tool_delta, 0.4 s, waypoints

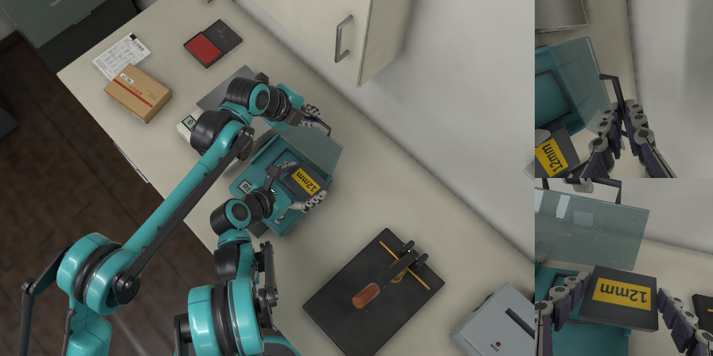R 1 1148 460, 60 59 54, 67 0 -74, 89. L 24 1067 587, 50 83 26, 58 -54 61, 7. Camera 1281, -7 92 38, 100 8 0

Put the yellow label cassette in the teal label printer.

R477431510507500494492 L500500499500500500498
